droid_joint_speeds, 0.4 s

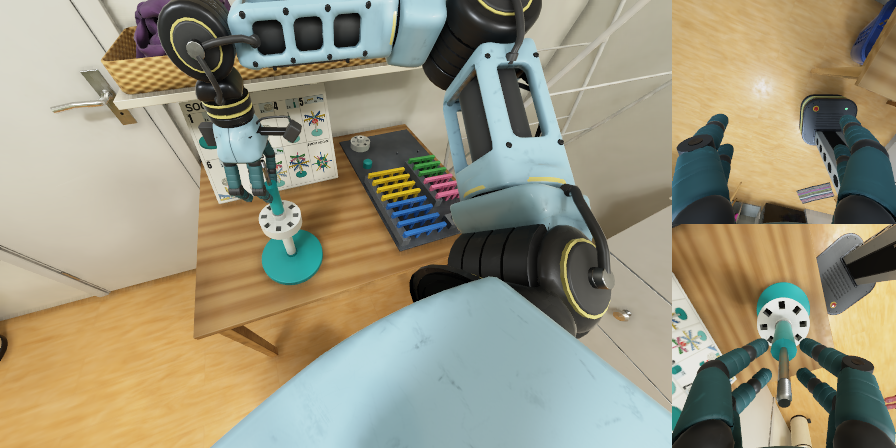R joints 123 37 -106 104 -64 89 101, 433 -118 274, -1 0 -100, -79 62 1, 31, tips 19 -24 131, 19 24 131, -19 22 131, -19 -22 131. L joints 22 103 -11 123 -74 94 -60, 354 379 236, 0 0 -100, 0 -100 0, 112, tips 19 66 131, 19 -66 131, -19 -66 131, -19 66 131. Torso joints 631. Base. Head -38 54. Camera 111 -44 572, 46 -36 -81, -62 -79 0

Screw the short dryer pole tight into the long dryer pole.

[-0.15, 0.06, 0.22, 0.13, -0.09, 0.13, -1.92, 0.72, 0.000, 0.000, 0.000, 0.000, 0.000, 0.000, 0.000, 0.000, 0.000, 0.000, 0.000, 0.000, 0.00, 0.00, 0.00, 0.00, 0.00, 0.00, 0.00, 0.00, 0.000, 0.000, 0.000, 0.000, 0.000, 0.000, 0.000, 0.000, 0.000, 0.000, 0.000, 0.000, -0.001, 0.000, 0.000, 0.000, 0.00, 0.00]
